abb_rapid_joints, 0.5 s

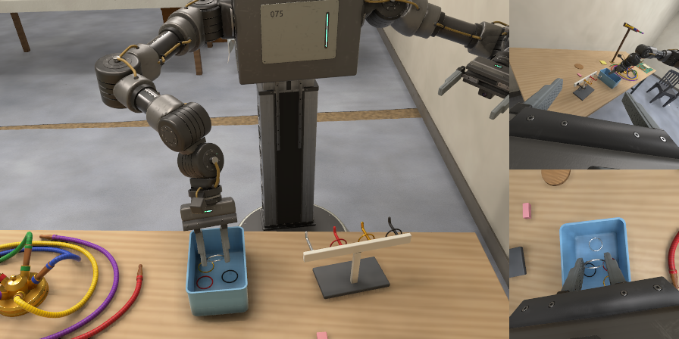R joints 86 35 -95 82 -60 -20 -54, 693 -274 92, 47 5 -88, 11 -99 0, 37. L joints 33 67 -11 118 -46 15 -94, 533 298 327, 54 -80 -24, -80 -58 12, 110. Torso joints 718. Camera 1360 -221 786, -81 5 -58, 9 99 -5
T_ROB_R: MoveAbsJ [86.1,35.3,-94.8,81.6,-60.1,-19.8,-54.1], vmax, fine, tool0;
T_ROB_R: g_MoveTo 36.7;
T_ROB_L: MoveAbsJ [32.7,66.9,-11.3,118.2,-46.0,14.7,-93.7], vmax, fine, tool0;
T_ROB_L: g_MoveTo 110.0;
Set_torso [718.3];

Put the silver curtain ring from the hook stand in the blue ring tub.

T_ROB_R: MoveAbsJ [81.4,31.3,-96.7,72.2,-56.8,-17.3,-58.9], vmax, fine, tool0;
T_ROB_R: g_MoveTo 53.7;
